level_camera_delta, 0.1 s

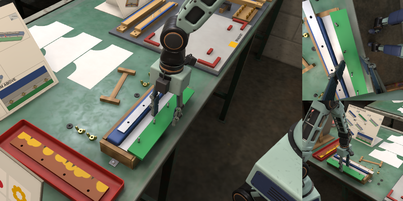R 76 629 580, 0 100 -1, 85 0 -53, 59. Base. Camera 1520, 4 70 71, 100 -5 0

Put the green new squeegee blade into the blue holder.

R500500501500500500505 B500500500
